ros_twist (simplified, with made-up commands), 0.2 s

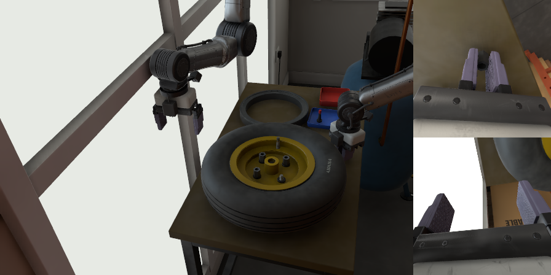R 420 -315 252, 0 0 -100, 0 100 0, 94. L 163 101 23, 0 0 -100, 69 72 -1, 16. Camera 1198 94 837, -74 -32 -59, -33 94 -10

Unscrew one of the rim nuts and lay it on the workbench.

right_twist: {linear: {x: 0.000, y: 0.000, z: 0.000}, angular: {x: 0.00, y: 0.00, z: 0.00}}
right_gripper: {position: 0.094}
left_twist: {linear: {x: -0.002, y: 0.001, z: 0.006}, angular: {x: 0.00, y: 0.00, z: 0.00}}
left_gripper: {position: 0.031}
